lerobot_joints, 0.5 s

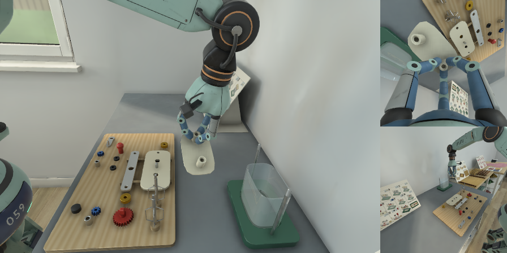R joints 3 38 65 10 82 -120, 572 9 233, -16 18 -97, -39 89 23, 12, tips 0 -13 146, 12 7 146, -13 8 146. Torso joints 313. Base. Camera 511 -401 492, 9 86 -49, 100 -8 4
{"j1.pos": 3.4, "j2.pos": 38.3, "j3.pos": 65.0, "j4.pos": 10.0, "j5.pos": 82.0, "j6.pos": -119.6, "grip.pos": 9, "thumb_x.pos": 0.0, "thumb_y.pos": -13.4, "thumb_z.pos": 146.2, "index_x.pos": 12.0, "index_y.pos": 6.7, "index_z.pos": 145.7, "middle_x.pos": -13.0, "middle_y.pos": 7.8, "middle_z.pos": 146.0, "t1.pos": 313.2, "forward.pos": 0.0, "left.pos": 0.0, "turn_left.pos": 0.0}

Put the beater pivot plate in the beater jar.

{"j1.pos": 7.7, "j2.pos": 57.3, "j3.pos": 28.1, "j4.pos": 16.2, "j5.pos": 96.4, "j6.pos": -118.8, "grip.pos": 0, "thumb_x.pos": 0.0, "thumb_y.pos": -1.3, "thumb_z.pos": 140.0, "index_x.pos": -2.2, "index_y.pos": -1.5, "index_z.pos": 136.9, "middle_x.pos": 1.4, "middle_y.pos": -1.2, "middle_z.pos": 137.6, "t1.pos": 313.3, "forward.pos": 0.1, "left.pos": 0.0, "turn_left.pos": 0.0}
